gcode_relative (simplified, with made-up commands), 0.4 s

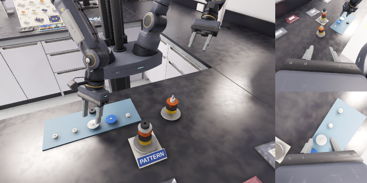R 491 -270 63, 22 -30 -93, -80 -60 0, 58. L 416 235 219, 43 -61 -67, -82 -57 0, 53. Base. Camera 961 -252 528, -73 27 -63, 37 93 -3

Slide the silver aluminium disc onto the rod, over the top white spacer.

T1 G91 G1 X0.8 Y-0.2 Z-33.2
